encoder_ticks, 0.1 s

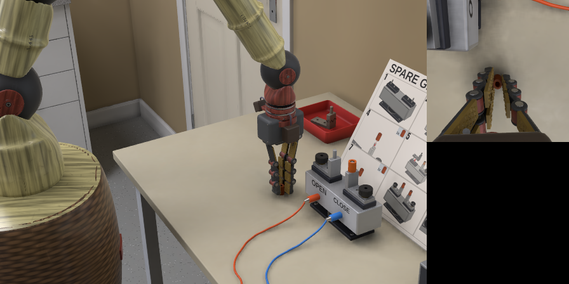R joints -11 22 37 91 0 30 76, 564 107 25, -1 0 -100, -91 -42 0, 12. Torso joints 245. Base. Camera 308 -1229 871, 7 88 -47, 99 -11 -5
1921,2302,2464,3085,2051,2389,2911,12,245,0,0,2048

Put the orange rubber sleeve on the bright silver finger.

1921,2289,2457,3090,2050,2404,2901,9,245,0,0,2048
